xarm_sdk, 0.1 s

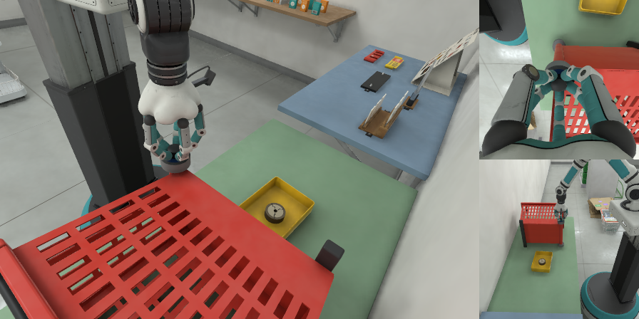R 484 -273 306, 0 0 -100, 45 -90 0, 22, tips 0 -19 145, 18 -6 145, 12 15 146, -11 16 146, -19 -6 145. Base. Camera 758 -585 658, -29 68 -67, 88 47 9
arm.set_servo_cartesian([484.2, -272.8, 306.4, 179.9, 0.0, 26.5])
arm.set_gripper_position(119)
arm.move_thumb(0.0, -19.3, 145.3)
arm.move_index(17.9, -6.0, 145.4)
arm.move_middle(11.5, 14.7, 145.9)
arm.move_ring(-10.8, 15.8, 145.6)
arm.move_little(-18.5, -6.1, 145.3)
base.move(0.0, 0.0, 0.0)

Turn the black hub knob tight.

arm.set_servo_cartesian([483.8, -273.1, 307.3, 180.0, 0.1, -0.8])
arm.set_gripper_position(37)
arm.move_thumb(0.0, -7.4, 139.3)
arm.move_index(0.6, -0.1, 134.9)
arm.move_middle(-0.8, -0.2, 134.5)
arm.move_ring(-1.2, 0.6, 135.2)
arm.move_little(-1.2, -1.2, 134.9)
base.move(-0.2, 0.1, 0.0)
